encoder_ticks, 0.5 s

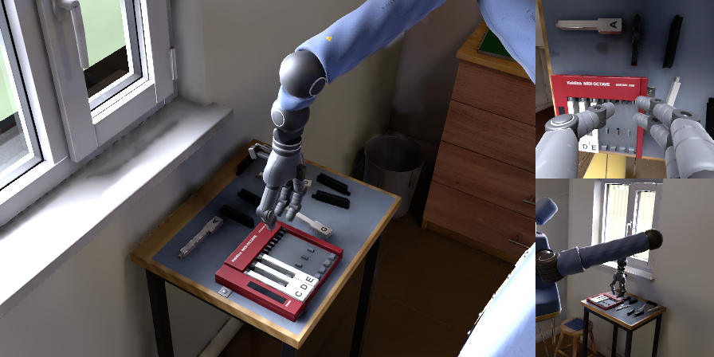R joints 111 26 -116 114 -61 12 -102, 676 -26 83, -2 11 -99, 16 -98 -12, 31, tips 0 -27 176, 15 26 178, -15 26 179. Torso joints 593. Base. Camera -25 773 1098, 52 -56 -65, -72 -69 2
3312,2343,732,3343,1349,2189,884,31,0,-27,176,15,26,178,-15,26,179,593,0,0,2048

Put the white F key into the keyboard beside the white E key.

3322,2376,676,3212,1326,2230,753,31,0,-27,176,15,26,178,-15,26,178,593,0,0,2048
